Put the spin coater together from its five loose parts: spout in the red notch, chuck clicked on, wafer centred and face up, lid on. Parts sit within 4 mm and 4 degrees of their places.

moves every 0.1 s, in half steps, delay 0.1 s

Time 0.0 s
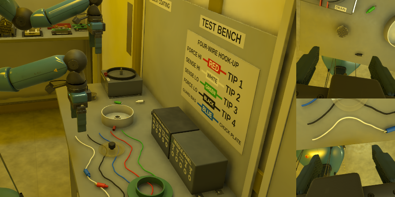C525 R447648499500600500541500409094e369607497 L444615613500600500541500409094e369581603

hold
B501500501
B505500504
B511500507
B516500510
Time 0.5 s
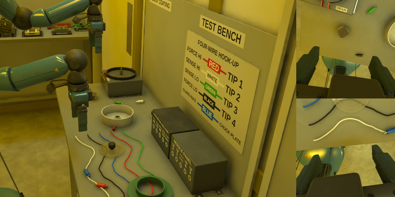C525 R448648501500600500541500409094e370607497 L444614614500600500542500409094e369581604

B520500514
L505504503 B524501517
B527501519
B529501520
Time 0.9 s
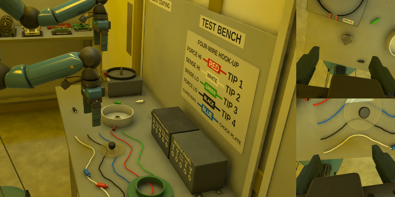C525 R459648511500600500546500411094e379607504 L450615625500600500546500411094e374581610

B531500521
B532501522
B532501522
B531501522
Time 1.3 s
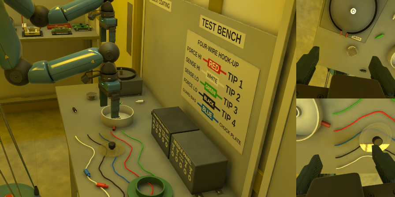C525 R472648528500600500551500414094e394607515 L456615640500600500551500414094e382581620

B530500521
B527501519
B524501517
B520500514
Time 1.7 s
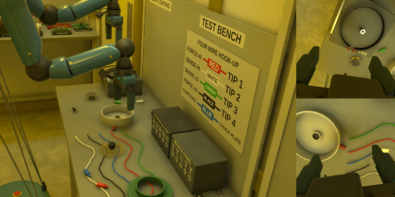C525 R485648544500600500557500418094e407607526 L461615656500600500557500418094e388581631

B516500511
B511500508
B507500505
hold
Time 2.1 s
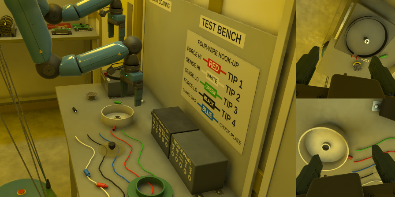C525 R490648553500600500559500419094e414607533 L463615663500600500559500419094e391581637

hold
hold
hold
hold
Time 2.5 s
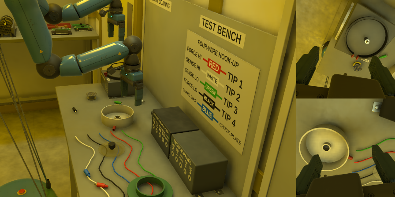C525 R490648553500600500559500420094e415607534 L463615663500600500559500420094e392581637

hold
R484506500500486500460 L487512513500496500500
R464512497500472500460 L469526525500492500500
R453514497500466500460 L450538540500488500500
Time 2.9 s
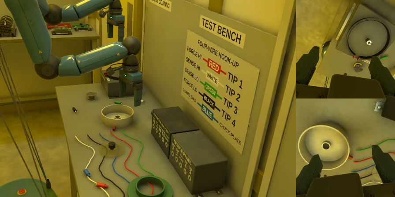C525 R488649553500600500565500424094e413608533 L461617665500600500561500421094e391582638

R448514497500464500500 L437546551500486500500
R448516497500464500461 L436550553500486500500
R453518497500464500500 L444548548500486500500
R460516497500468500500 L460536536500488500500
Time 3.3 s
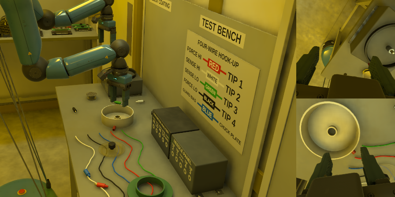C525 R477653552500600500583500445054e403610531 L448627676500600500569500428094e381589641

R467512497500474500500 L475522522500492500500
R480508498500484500500 L487510511
L496502502
hold
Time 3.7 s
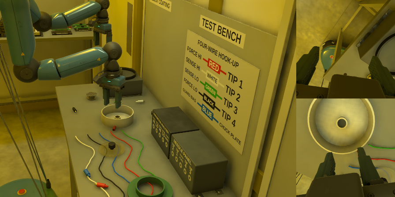C525 R471655552501600500591500459044e395610529 L443632681500600499573500431094e376592642

hold
hold
hold
R508512518
R516528535
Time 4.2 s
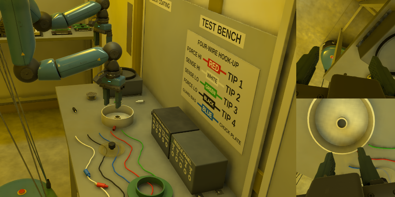C525 R471655552500600500591500459044e395610529 L443632681500600500572500431094e376592642

R520542545
R520550545
R513558529
R504560509
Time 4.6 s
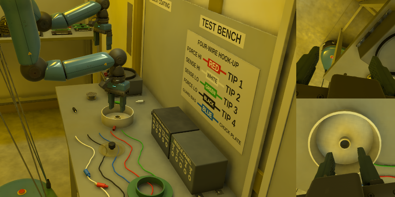C525 R476665561500600500591500459044e401610531 L443632681500600500572500431094e376592642

R497552501
R498540499
R500522500500500500500
hold
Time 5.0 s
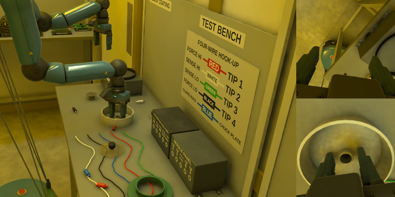C525 R475676562500600500591500459044e402610532 L443632680500600500572500431094e376592642

hold
R500498500500500500494
hold
hold
hold
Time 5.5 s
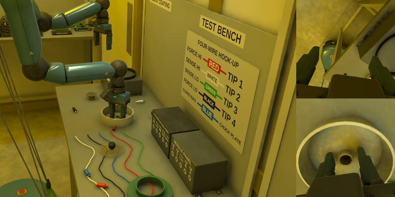C525 R476676562500600500591500459044e402610532 L443632681500600500572500431094e376592642

hold
R500500500500500500494
hold
R500500500500500500494
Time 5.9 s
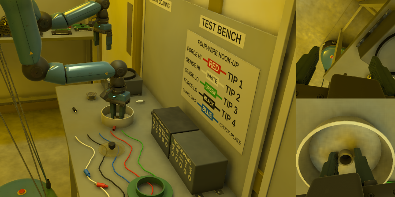C525 R476676562500600500591500459032e402610532 L443632681500600500572500431094e376592642

hold
R498498499500500500494
hold
hold
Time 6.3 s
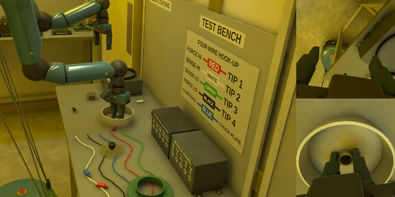C525 R476676562500600500591500459027e402610532 L443632681500600500572500431094e376592642

hold
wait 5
R500476500
R500454500
R498438508500504500500
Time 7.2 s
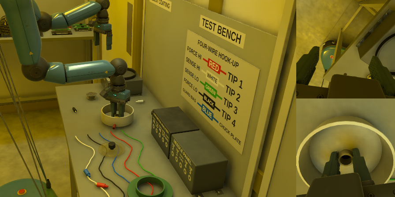C525 R476673562500600500591500459026e402610532 L443632681500600500572500431094e376592642

R494432518500508500500
R491440539500518500500
R487454557502528501500
R486464566502534501500
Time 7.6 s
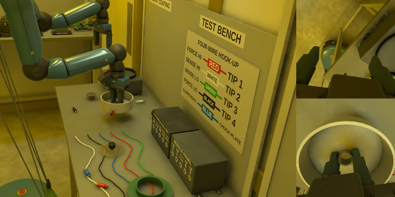C525 R474660568500600500586500450026e402610533 L443632680500600500572500431094e376592642

R484468570500534500500
R486466571500534500500
R484466570502534501500
R484466570502534501500
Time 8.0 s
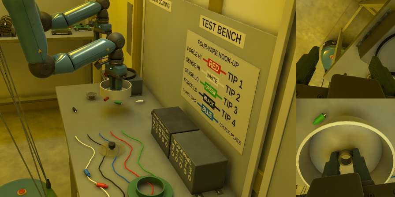C525 R471652584500600500570500429026e406609537 L443632681500600500572500431094e376592642

R484466570500534500500
R484466570500534500500
R484466570502534501500
R484468570502534501500
